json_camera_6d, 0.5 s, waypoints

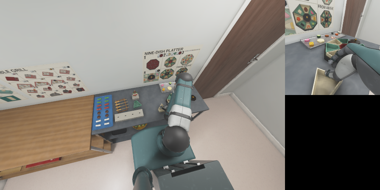R 246 116 1034, -30 1 96, 82 -50 26, 18, tips 15 30 124, 21 63 125, 4 63 125. Base. Camera 985, 0 -56 -83
{"arm": {"position": [0.246, 0.116, 1.034], "rotation": [-0.483, -0.864, -0.145, 0.824, -0.504, 0.258], "gripper": 0.018, "thumb": [0.015, 0.030, 0.124], "index": [0.021, 0.063, 0.125], "middle": [0.004, 0.063, 0.125]}, "base": [0.000, 0.000, 0.000]}

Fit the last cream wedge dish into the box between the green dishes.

{"arm": {"position": [0.245, 0.131, 1.059], "rotation": [-0.483, -0.863, -0.146, 0.824, -0.505, 0.258], "gripper": 0.018, "thumb": [0.015, 0.030, 0.124], "index": [0.021, 0.063, 0.125], "middle": [0.003, 0.062, 0.125]}, "base": [0.000, 0.000, 0.000]}
